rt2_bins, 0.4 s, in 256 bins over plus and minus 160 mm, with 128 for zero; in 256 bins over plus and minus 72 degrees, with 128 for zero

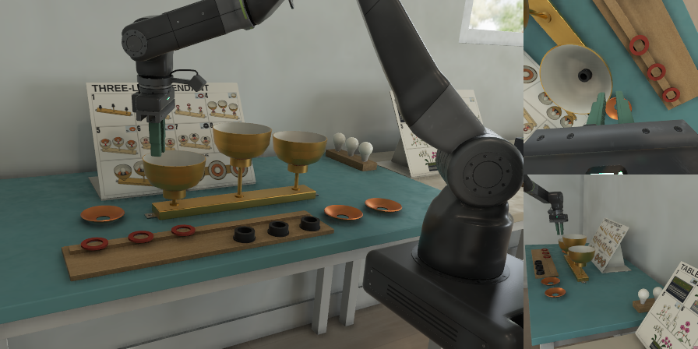R 498 420 170, 9 -6 -99, -83 55 -10, 16. Base. Camera -441 705 416, 83 -47 -29, -48 -88 6

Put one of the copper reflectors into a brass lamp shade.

0 166 183 113 132 134 109 58 128 128 128
